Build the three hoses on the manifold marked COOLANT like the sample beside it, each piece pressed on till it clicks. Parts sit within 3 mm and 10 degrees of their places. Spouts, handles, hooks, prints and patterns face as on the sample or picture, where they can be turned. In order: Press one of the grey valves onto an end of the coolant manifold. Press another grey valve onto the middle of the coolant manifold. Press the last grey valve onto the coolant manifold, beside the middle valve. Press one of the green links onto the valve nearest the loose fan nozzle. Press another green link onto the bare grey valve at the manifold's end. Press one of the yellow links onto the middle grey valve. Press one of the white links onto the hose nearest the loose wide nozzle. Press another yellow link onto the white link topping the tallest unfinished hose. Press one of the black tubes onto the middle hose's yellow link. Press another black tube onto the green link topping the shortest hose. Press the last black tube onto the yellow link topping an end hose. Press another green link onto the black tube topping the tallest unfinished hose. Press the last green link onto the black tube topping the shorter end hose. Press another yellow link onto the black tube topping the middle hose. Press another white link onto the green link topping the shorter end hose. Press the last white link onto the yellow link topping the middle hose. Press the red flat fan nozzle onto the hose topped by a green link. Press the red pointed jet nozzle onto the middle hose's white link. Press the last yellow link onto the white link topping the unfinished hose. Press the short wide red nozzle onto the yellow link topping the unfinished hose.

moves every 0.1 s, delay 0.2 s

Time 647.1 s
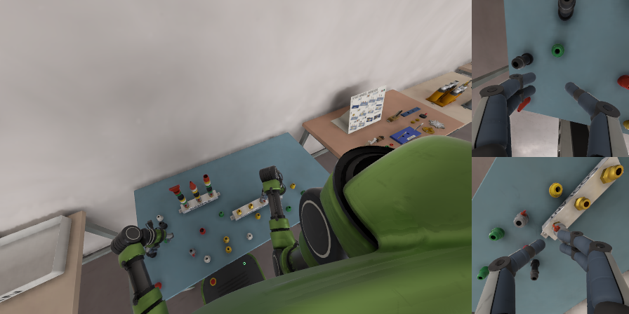C553 R551714340487599504406486530029t500478643i512524646m488525646e544658256 L414718284488599493586514550046t500532645i512469647m488469647e454657205

R514531489500511500500 L554512492
R507525495500508499500t500498500 L546513493
R502515498500505499500 L533514495
L521514497
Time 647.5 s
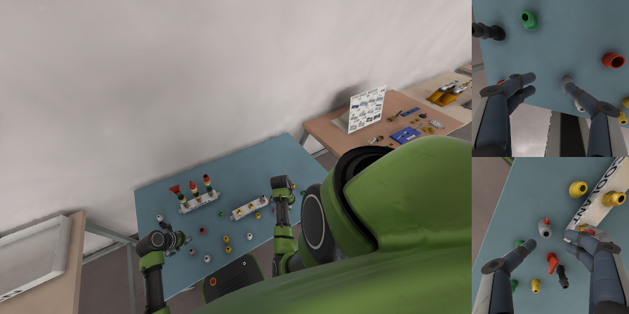C553 R560725334488599506412486546045t500468645i512530646m488531646e542658253 L436723281488599493585514551046t500532645i512469647m488469647e452655194

L510510498
hold
hold
hold
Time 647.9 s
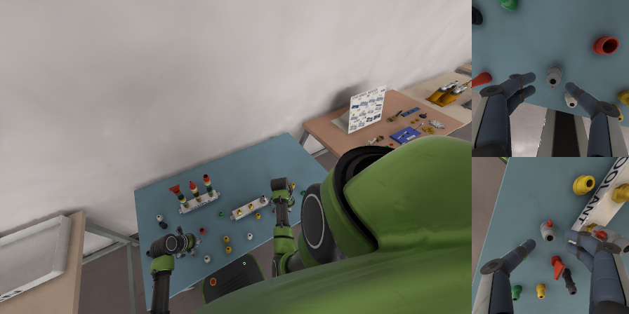C553 R560727334488599507413487548045t500468645i512531646m488531646e542658253 L442727280489599493585513551046t500532645i512469647m488469647e450654192

R501509499t500503500i500496500m500496500
R501518499499499500500t500511500i500489500m500488500
R501523499t500511500i500489500
R500520500t500511500i500489500m500488500
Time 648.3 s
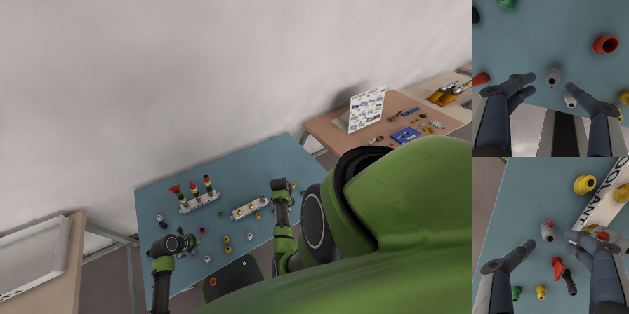C553 R561730334488599506413487548033t500474645i512525646m488525647e542658254 L442727280489599493585513551046t500532645i512469647m488469647e450654192

R500513499t500504499i500496499m500496499
Rt500518493i500486495m500486495
Rt500531483i500475489m500475489
R500498499t500531482i500474489m500474488
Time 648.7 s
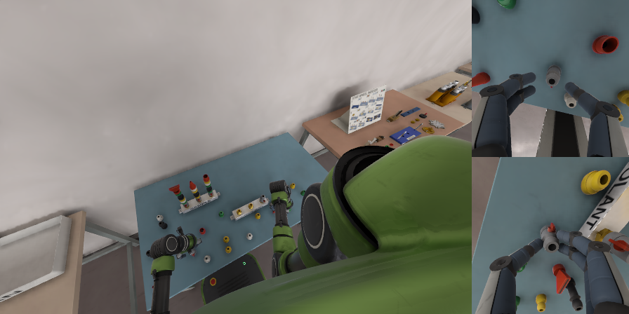C553 R561735333488599506413487547017t500483644i512517645m488517646e542658255 L442727280489599493585513551046t500532645i512469647m488469647e450654191

R500489500501497500500t500524488i500480492m500478491
R500478500501493500500t500521490i500481492
R499464500500485500500m500479491
R498457499500479500500t500520491
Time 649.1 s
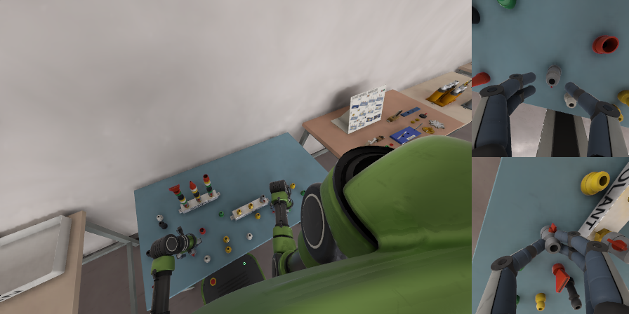C553 R561732334488599506411487544013t500486642i512515645m488516646e542658254 L442727280489599493585513551046t500532645i512469647m488469647e450654192

R499466499500482500500i500482492m500480491
Rt500521490i500481492m500479491
Rt500524488i500479491m500477490
R500499500t500526486i500477489m500475488
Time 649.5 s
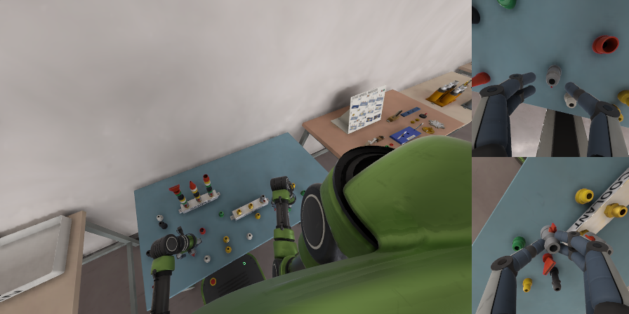C553 R560720334487599503404487526013t500485643i512515645m488516646e542657251 L442727280489599493585513551046t500532645i512469647m488469647e450654192

Rt500527485i500476488m500474487
Rt500526486m500474488
Ri500477489m500475488
R498496498500497500500
R494491496500490501500
R486486494500482501500
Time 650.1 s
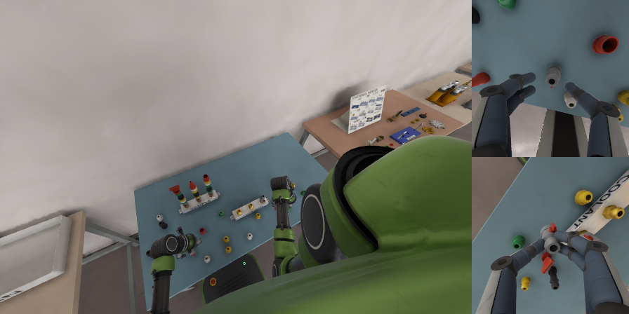C553 R560720334487599503404487525013t500486643i512515645m488516646e542657251 L442727280489599493585513551046t500532645i512469647m488469647e450654192

R475485492501474501500
R464487493501468501500t500525487
R456490497501464501500t500523489i500479490m500477489
R451493504500462501500t500518493i500483493m500481492
